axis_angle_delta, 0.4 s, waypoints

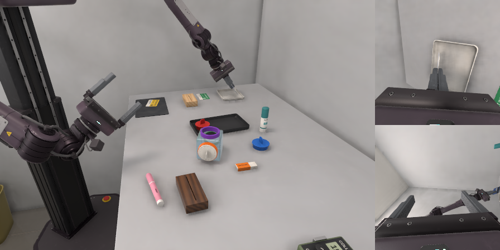R 376 -11 226, 45 72 53, 20 50 -84, 110. L 482 654 54, 45 32 -83, -68 -48 -55, 0. Base. Camera 827 -495 446, -42 78 -46, 89 45 -4

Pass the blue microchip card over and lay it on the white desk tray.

right position: 0.0 0.0 0.0; rotation: 0.71 -0.64 0.29 0.1
left position: 0.1 0.0 -1.1; rotation: -0.03 -0.06 -1.00 0.4; gripper: 4.0
